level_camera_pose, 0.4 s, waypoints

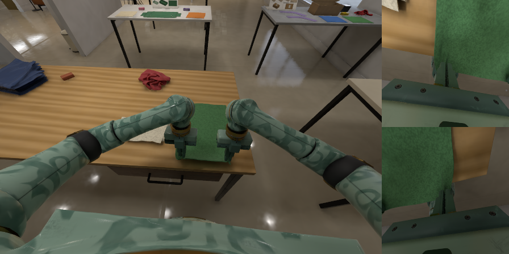R 146 502 231, -3 97 -25, 100 1 -9, 3. L -36 502 246, -1 97 -25, 99 -1 -10, 4. Base. Camera 1422, 0 80 60, 100 0 0
R536626308497597475600501491003 L491626312499597475599499490004 B500500500

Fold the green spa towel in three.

R537626308498597475600500491000 L491626312499597475599498490001 B505500500
